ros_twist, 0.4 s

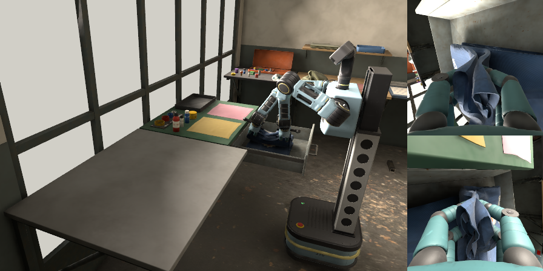R 519 -136 715, 19 -71 -68, -24 -70 67, 3, tips 19 -10 128, 19 9 129, -19 11 130, -19 -8 129. L 316 -126 712, -3 -70 -71, 3 71 -70, 2, tips 18 8 128, 19 -10 130, -19 -11 130, -19 8 129. Base. Camera 199 1776 1512, 30 -86 -40, -94 -34 3

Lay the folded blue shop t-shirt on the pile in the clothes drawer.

right_twist: {linear: {x: 0.000, y: 0.042, z: -0.049}, angular: {x: -0.05, y: -0.04, z: -0.01}}
right_gripper: {position: 0.000}
right_thumb: {thumb_x: 0.000, thumb_y: 0.000, thumb_z: 0.000}
right_index: {index_x: 0.000, index_y: 0.000, index_z: 0.000}
right_middle: {middle_x: 0.000, middle_y: 0.000, middle_z: 0.000}
right_ring: {ring_x: 0.000, ring_y: 0.000, ring_z: 0.000}
left_twist: {linear: {x: 0.000, y: 0.040, z: -0.047}, angular: {x: -0.06, y: 0.01, z: 0.00}}
left_gripper: {position: 0.000}
left_thumb: {thumb_x: 0.000, thumb_y: 0.000, thumb_z: 0.000}
left_index: {index_x: 0.000, index_y: 0.000, index_z: 0.000}
left_middle: {middle_x: 0.000, middle_y: 0.000, middle_z: 0.000}
left_ring: {ring_x: 0.000, ring_y: 0.000, ring_z: 0.000}
cmd_vel: {linear: {x: 0.000, y: 0.000}, angular: {z: 0.000}}
